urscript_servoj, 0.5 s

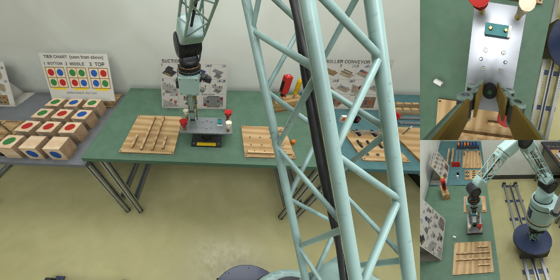R joints -25 36 100 0 44 -65, 731 327 128, 0 0 -100, -100 0 0, 30. Torso joints 52. Camera 60 214 674, 69 3 -72, 5 -100 0
servoj([-0.4368, 0.6218, 1.7502, 0.0001, 0.7717, -1.1370])
rq_move(212)
set_torso([0.052])

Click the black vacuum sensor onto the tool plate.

servoj([-0.4381, 0.6319, 1.7593, -0.0021, 0.7469, -1.1341])
rq_move(226)
